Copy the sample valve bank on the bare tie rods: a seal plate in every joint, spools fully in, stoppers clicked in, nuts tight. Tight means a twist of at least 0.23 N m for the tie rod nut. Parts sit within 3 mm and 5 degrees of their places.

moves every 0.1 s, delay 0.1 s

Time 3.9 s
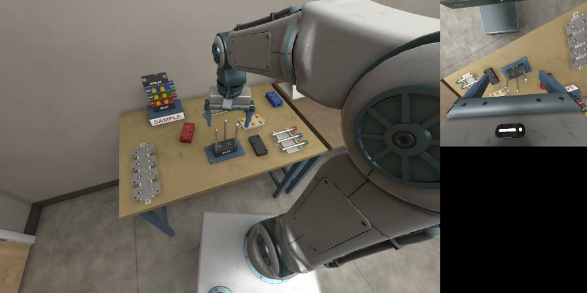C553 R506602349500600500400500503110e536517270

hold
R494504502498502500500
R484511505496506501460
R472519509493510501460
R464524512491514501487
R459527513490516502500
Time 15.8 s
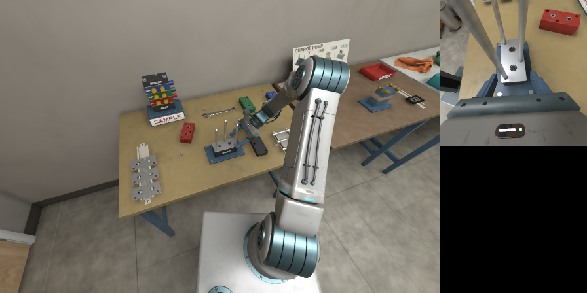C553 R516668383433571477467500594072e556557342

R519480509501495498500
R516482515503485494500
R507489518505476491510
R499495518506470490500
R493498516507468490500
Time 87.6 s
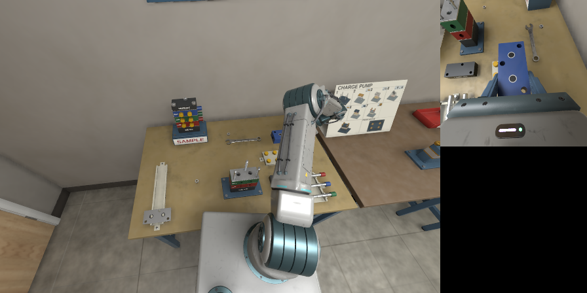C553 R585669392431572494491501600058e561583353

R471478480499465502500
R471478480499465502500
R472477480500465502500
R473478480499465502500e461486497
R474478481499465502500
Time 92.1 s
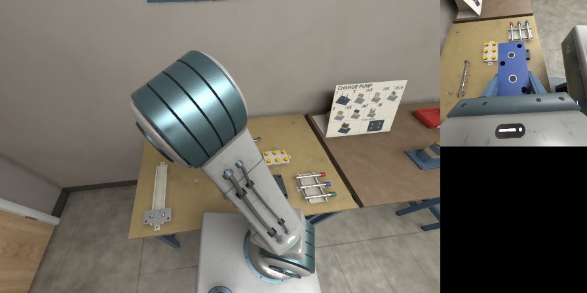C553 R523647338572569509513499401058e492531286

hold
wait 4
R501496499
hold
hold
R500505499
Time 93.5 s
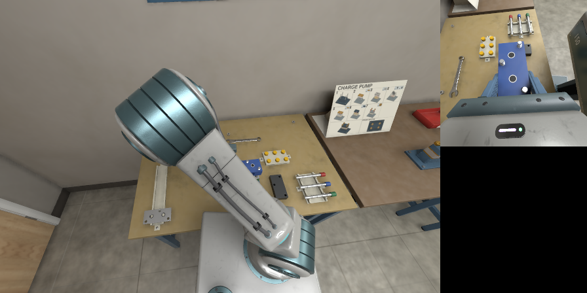C553 R523658338571569509513499401058e483538291

R500513499501500498500e485515504
R500507499e490510502
Re495505500
hold
hold
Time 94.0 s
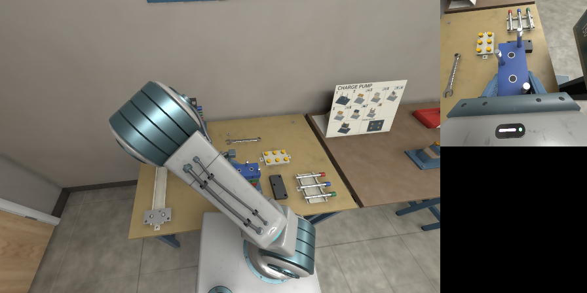C553 R523664338572569509513500401058e477544294

R501501500500500500514
hold
hold
hold
R495496499
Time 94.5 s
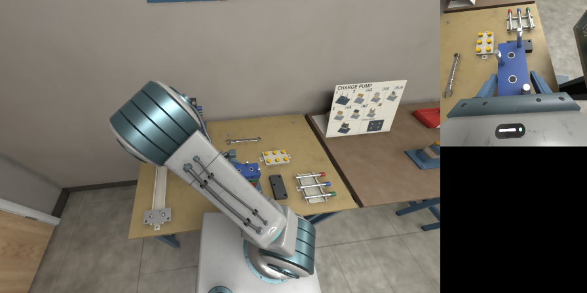C553 R523665338572569509513500401072e477544294

R487487498
R475481495e508487483
R463480490e506488479
R454485486500500500494e501494480
R450493483e494500484
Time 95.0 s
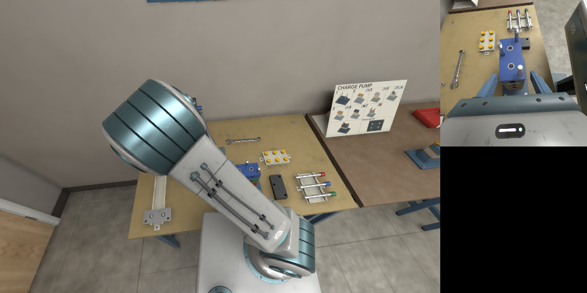C553 R511657336572569509513500401072e479540289

R450501481e488506487
R449505481e484510489
R449508481e482514490
R450510481500501501500e481516491
R451513481e480518492
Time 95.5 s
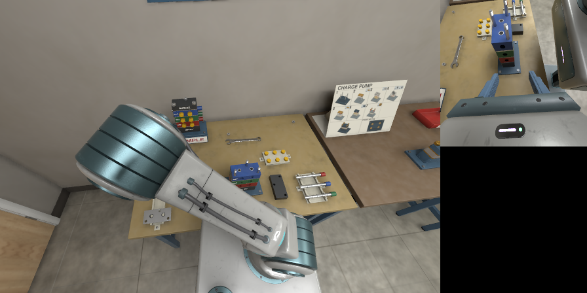C553 R484659326572569510513500401066e473544282

R451514482e479520493
R451515482e478523493
R451516482
R452517481
R452518482499500501500
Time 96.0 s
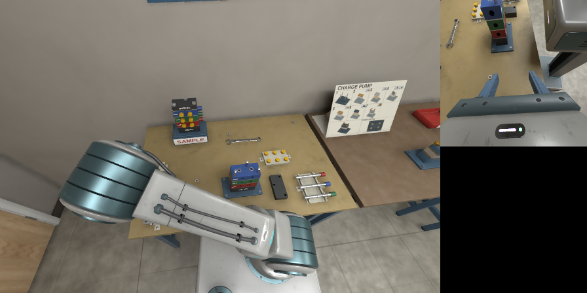C553 R459666316571569509513500401066e462555278

R452518482
R452518482500500501500
R453517482
R453516482e482537493
R457514484e485536494
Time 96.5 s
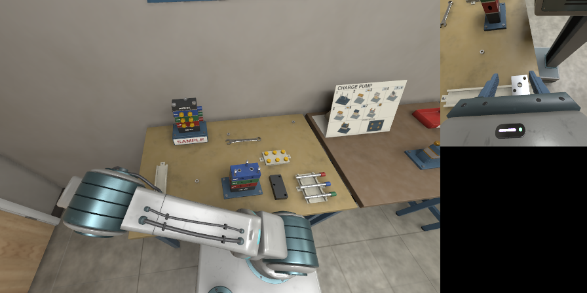C553 R434676307571570509513500401066e452571276

R463511487e488533496
R472508490
R480506493500500501500
R488504495
hold
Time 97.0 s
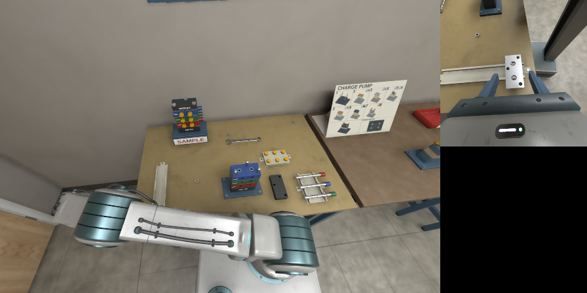C553 R418680301570571509513500401066e446587274

R499500500
hold
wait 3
R500500501
hold
hold
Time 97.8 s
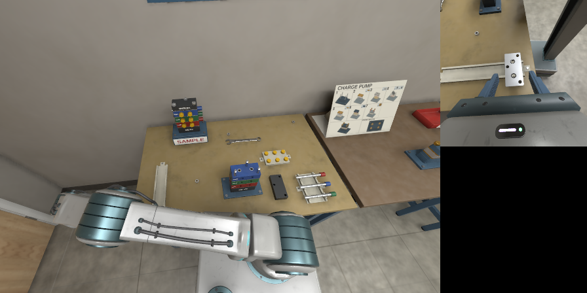C553 R418681301570571509513500401066e446589274

hold
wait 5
R500513500
R501527501
R501535501500500499500
R500532501
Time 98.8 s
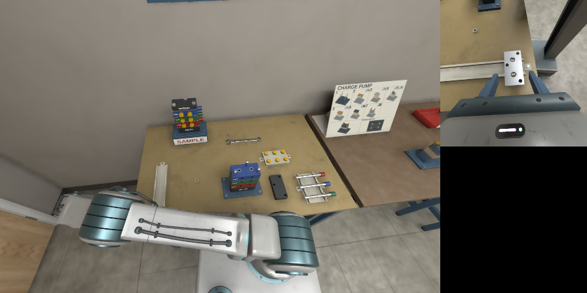C553 R418686301570571509513500401066e445593275

R501526500
R501519500
R500510500
hold
hold
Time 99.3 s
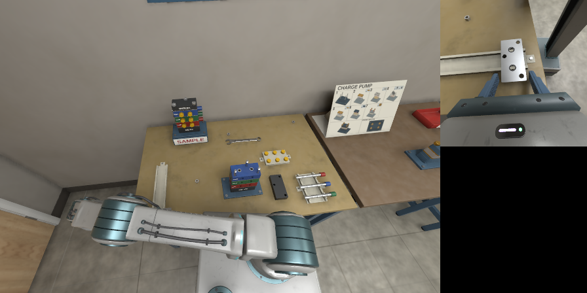C553 R418698301571570509513500401066e443603276

R501500500500500500460
R501500500500500500460
R500500500500500500490
R500500500500500500490
R500500500500500500490
hold
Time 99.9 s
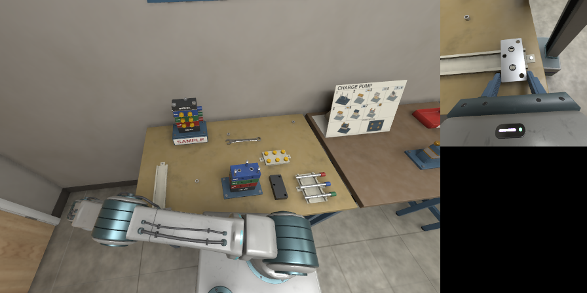C553 R418698301571570509513500401057e443603276

hold
R501487500
R503475501
R512466507
R523466514
R533468521e512455502
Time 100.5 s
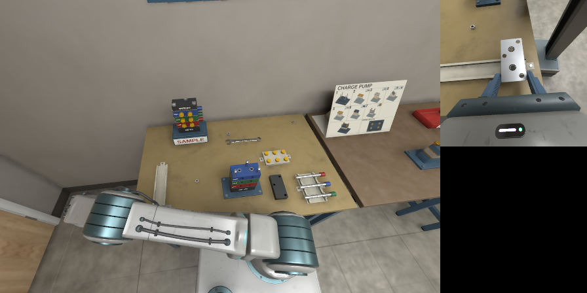C553 R421688303570571509513500401057e445594276

R539470525e515456503
R541470526
R540469526
R539469526
R539468526
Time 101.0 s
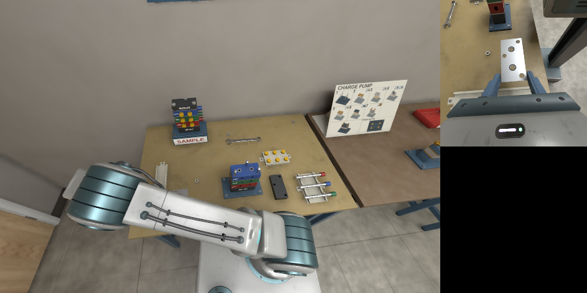C553 R440673316570571509513500401057e453571278

R539467527
R539468526
R539469526500500500500e523470505
R539469526
R540470526
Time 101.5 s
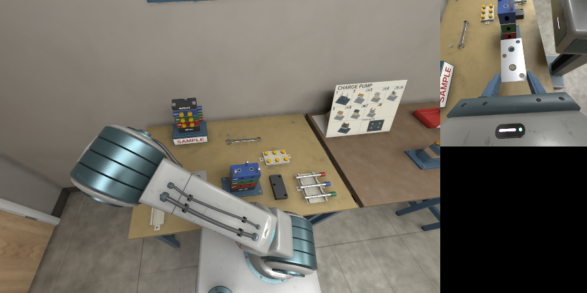C553 R460657329570571509513500401057e465553282

R541471526
R542474526
R543476525
R546480525
R547484525
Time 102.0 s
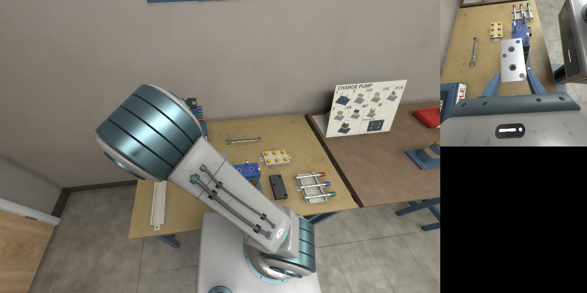C553 R482643343570571509513500401057e478541287

R549491523e518489507
R548497521e513493507
R542504517
R534507513
R525508509
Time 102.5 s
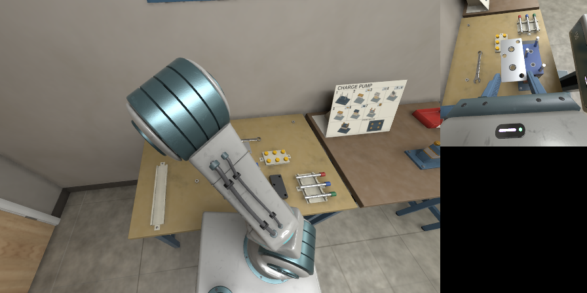C553 R505641353570571509513500401057e487535291

R517507505
R509504502
hold
hold
hold
hold
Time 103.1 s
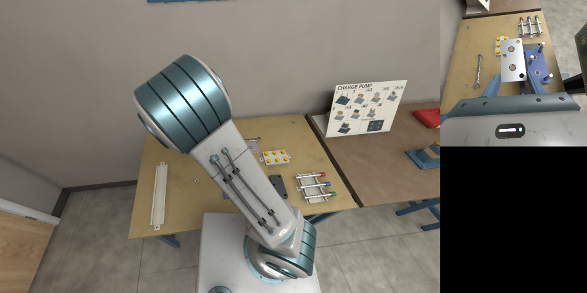C553 R512644355570571509513500401057e488536294

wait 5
R502500486
R504501472
R505502460501500499500
R505502459
R504505471
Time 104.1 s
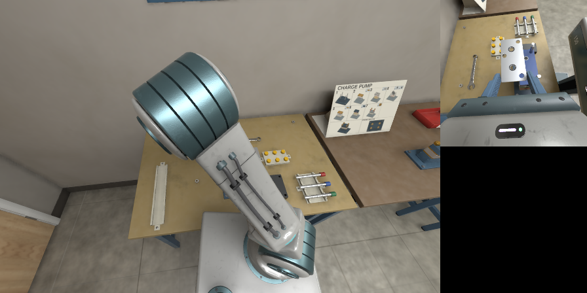C553 R513644346570571509513501401057e490533289

R503508485
R501510495
R499509498
R500505499
hold
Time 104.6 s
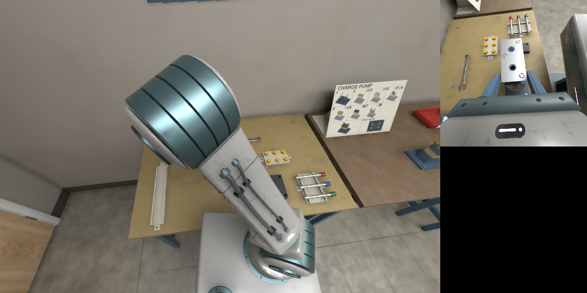C553 R514648337571570509512501401057e489533287

hold
hold
R500509500e489507501
R500518500
R500520500
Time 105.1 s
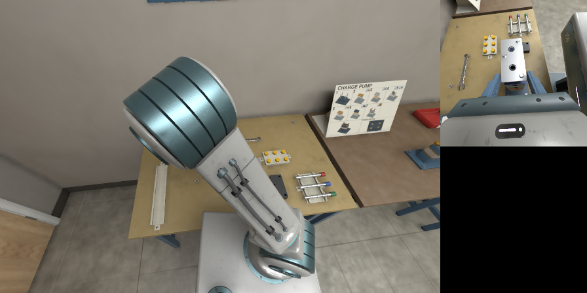C553 R514650337570570509512501401057e488534287

R500515500
R501507500
R500502500
hold
hold
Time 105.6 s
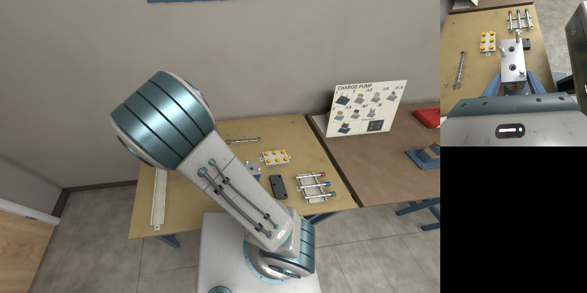C553 R514656337571570509512501401057e482538289

R500500500500500500515
hold
hold
hold
R495494499
R486485498
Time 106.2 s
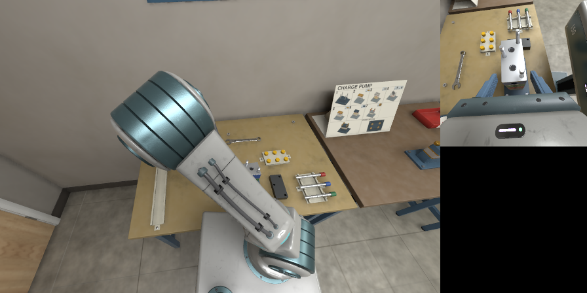C553 R514657337571570509512501401072e482538289

R485474494500504500500
R495464487499511500500
R514460485499518500510
R533464489500523500500
R547474495500526500500
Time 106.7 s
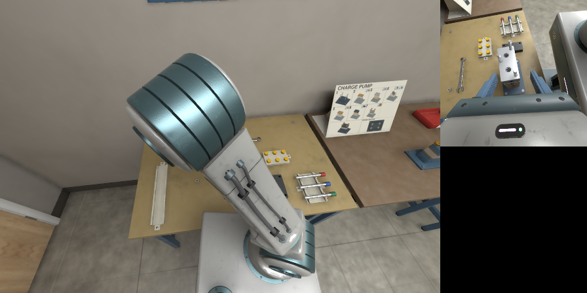C553 R511642333571571500499500400078e493530285

R552485502499527500500e519496514
R553495507499527500500e508503522
R552504510500526499500
R551512511500526499500
R549520512500526500500
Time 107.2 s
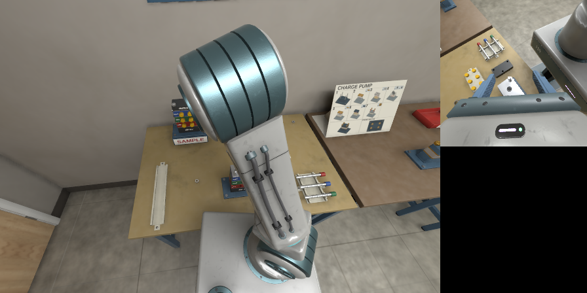C553 R537636334563571467454500411082e502528294

R544527512500526500500
R540533510500525500500
R536538508501525500500
R532543506501525500500
R526547504501525500500e521543553
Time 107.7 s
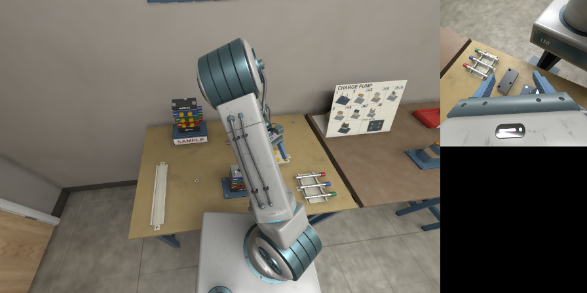C553 R559650339541570442419500441082e504543322

R520549502500525500500e524544548
R515547500501523500500e526541540
R510541498501520500500
R506533497501516500500
R503524498501511500500
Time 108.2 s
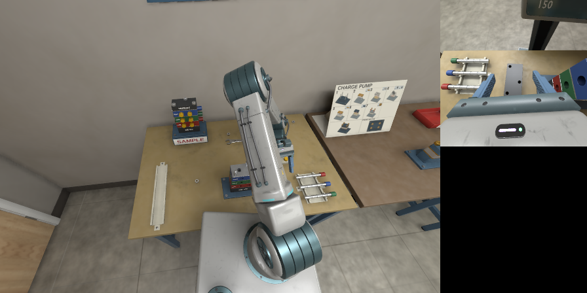C553 R569672340517570431403500477082e516564345

R502514499501506500500
R501506499
R500501500500501500500
R500500500
hold
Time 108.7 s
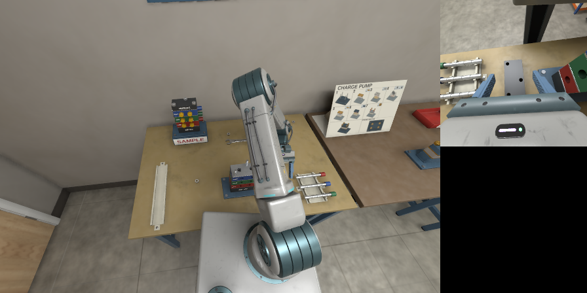C553 R570681339507571430400500491082e521570350

hold
hold
R501513500
R501527500
R501534500499500500500
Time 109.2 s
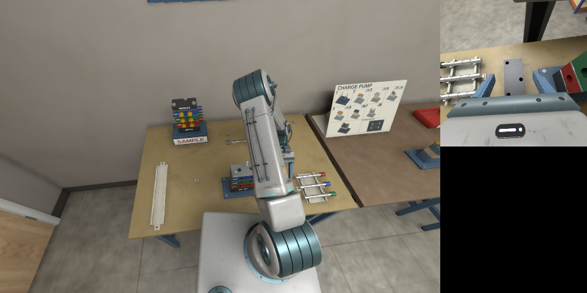C553 R570685339506571430400500491082e522571351

R501532500e503529512
R501526500
R500520500
R500510500
hold
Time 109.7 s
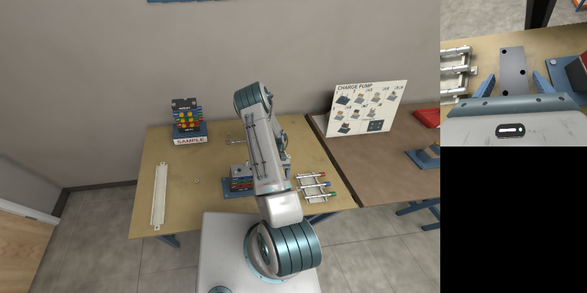C553 R570698339506570429400500491082e523584356

R500500500500500500500
R500500500500500500460
R500500500500500500460
R500500500500500500460
R500500500500500500490
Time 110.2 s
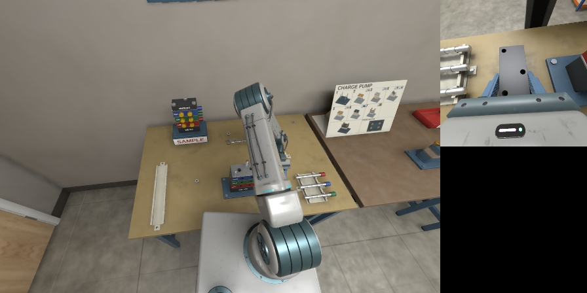C553 R570699339506570429400500491058e523584356

R500500500500500500490
R500500500500500500490
hold
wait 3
R500487500
R500473501500502500500
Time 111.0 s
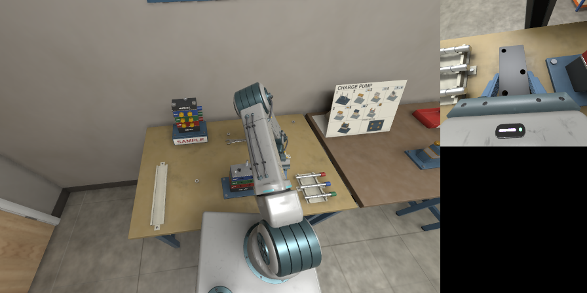C553 R570698339506570429400500491058e523584356

R501459509499509500500
R501451520499517500500e513477493
R500449530499525500500
R497451535499530500500
R492454536499532501500
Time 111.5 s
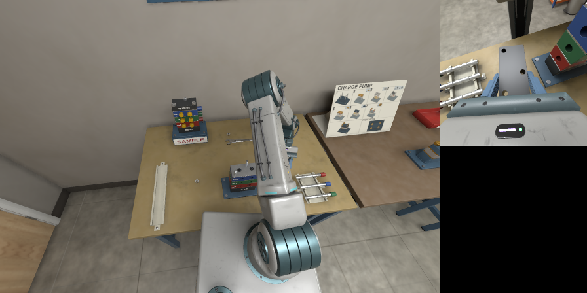C553 R570678348487571431402500519058e528573352

R486454537499532501500
R478454534499532501500
R471455531499532500500
R463458523499532501500e493474484
R456460514499532501500e485469478
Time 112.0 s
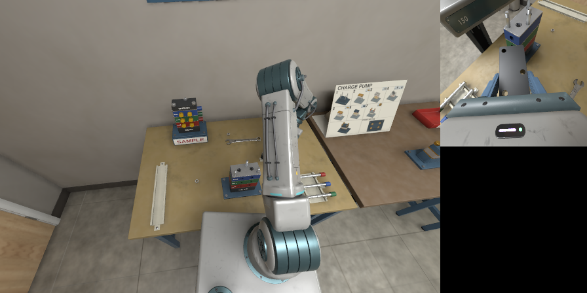C553 R560657365451571449428500569058e536563348

R452466500499532501500e481463471
R454471490499531501500
R462478482499527502500
R471484480500522502500
R481489482500516501500
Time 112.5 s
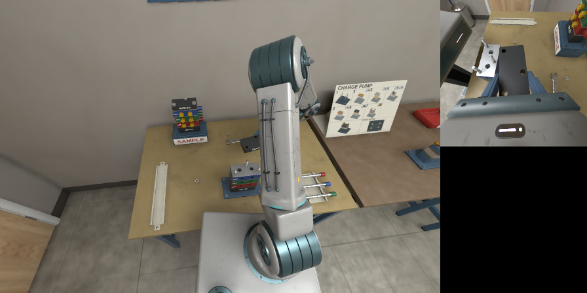C553 R538644363433571481473500596058e528545332

R487491486499511501500
R494494493499506502500
hold
R501497500
hold
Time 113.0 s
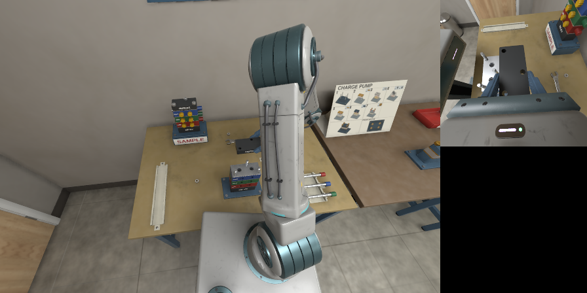C553 R533642358431571491487500599058e526537324

R500497499500500502500
hold
hold
R501496499
hold
hold
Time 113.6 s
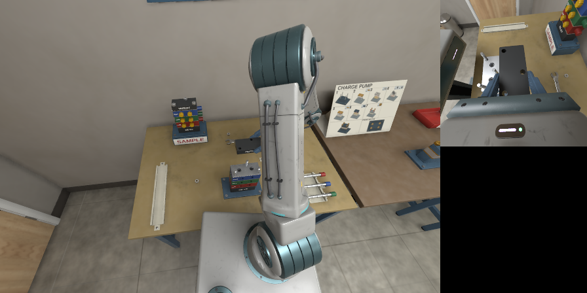C553 R533642358430571491487500599058e526538324

hold
R498498490500500502500
R495499479
R493499466499500502500e498490486
R492500461499500502500
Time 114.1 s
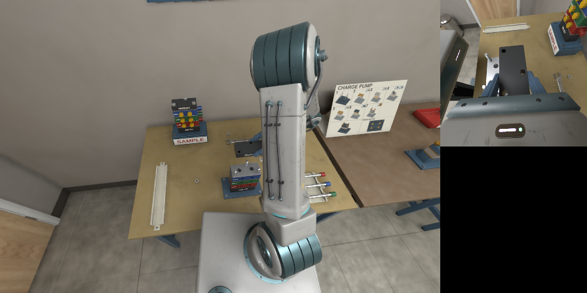C553 R532643353430571491487500599058e526536322

R492501464
R494501472
R497502484
R499505493
R501506499
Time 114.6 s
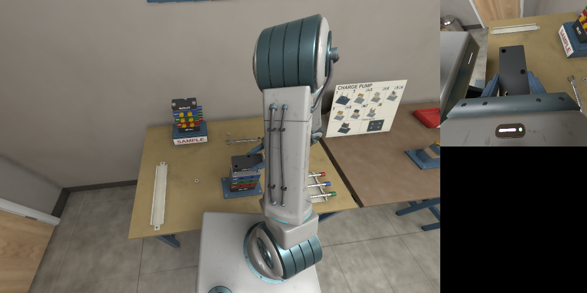C553 R529645339429570491487500599058e526532316

R501505500
hold
R501499500
hold
hold
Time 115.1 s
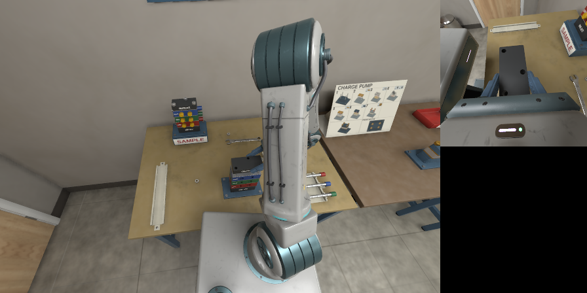C553 R529648339429570491487501599058e526534319

hold
hold
R500496499
R500496498
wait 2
R500507499
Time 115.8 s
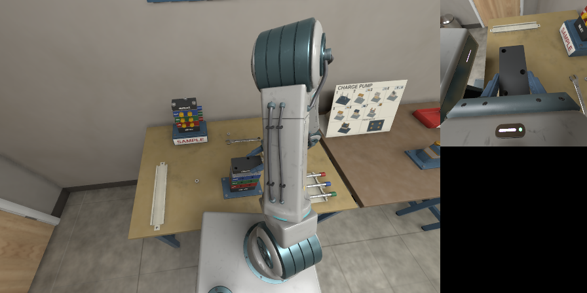C553 R529648338429570491487500599058e526534319

R500517499
R501519499
R501513499
R501505498
hold
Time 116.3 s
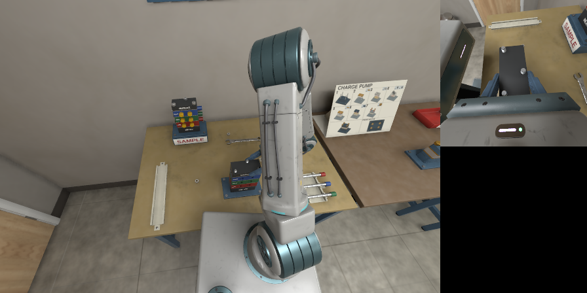C553 R528655339429570491487500599058e526539326

hold
R500503499500500500514
hold
R500502499
hold
R502498500
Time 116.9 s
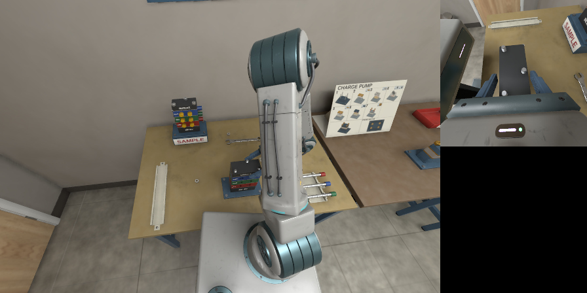C553 R528656338429570491487500599072e526540327

R509491501e501497497
R519482502500499499500
R530477502501492496500
R538477502502483492466
R540483502504476489500
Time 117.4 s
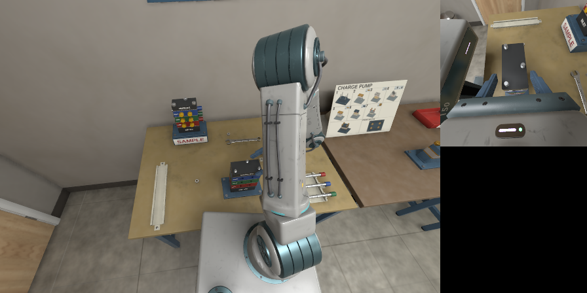C553 R535650339431571488483500599072e528537324

R540490502505472488500
R541496503506470487500e495500499
R541499504508469487500e495501500
R541503504509469488500e497500500
R541506504510470490500e501499499
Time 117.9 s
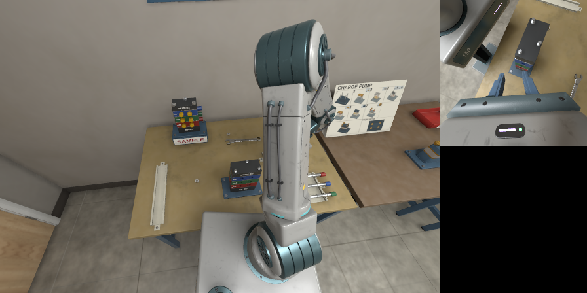C553 R556645340458585469439499579038e527535321

R541510505511470491500
R540513507513470492500
R538514507514470493500
R537516507514470494500
R536517508514470495500
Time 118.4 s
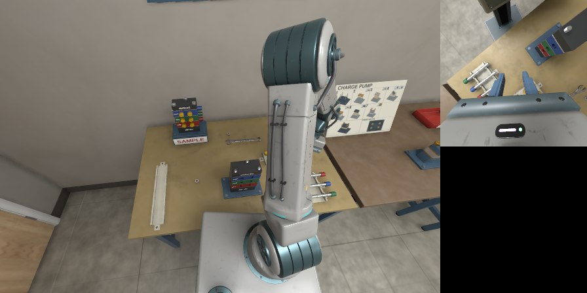C553 R577650343488596474407498537038e531534320

R535518508515470497500
R534518508515470499500
R533518508515470500500
R531519508514470502500
R530519507514470504500
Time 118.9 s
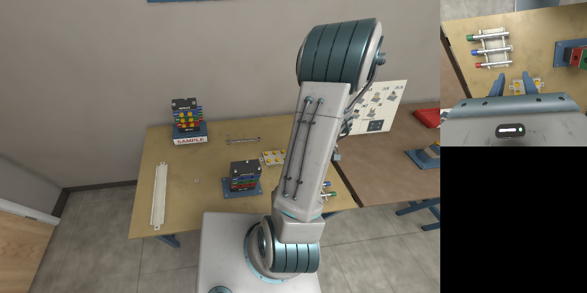C553 R595659347499600496401499484038e547533319

R530520507514470505500e556510493
R529520507514470506500e557515493
R527519507512470508500
R527519506511470510500
R527519506511470511500
